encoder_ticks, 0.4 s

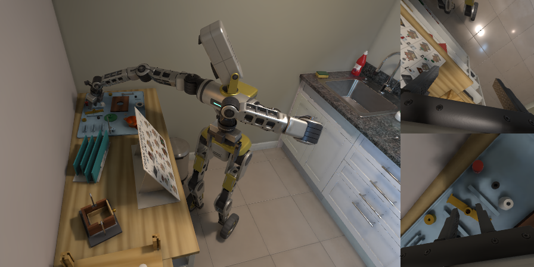R joints 85 79 -118 34 -73 51 30, 313 -805 53, 11 -36 -93, -96 -28 0, 34. L joints 132 45 -102 108 -56 99 -117, 364 175 345, 0 0 -100, 0 100 0, 110. Torso joints 475. Base. Camera 1016 489 1047, -63 -41 -66, -60 79 8
3010,2946,702,2440,1215,2630,2395,34,3554,2558,892,3274,1410,3173,713,110,475,0,0,2048

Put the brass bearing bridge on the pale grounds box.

2939,2920,707,2411,1276,2595,2376,34,3554,2558,892,3274,1410,3173,713,110,475,0,0,2048
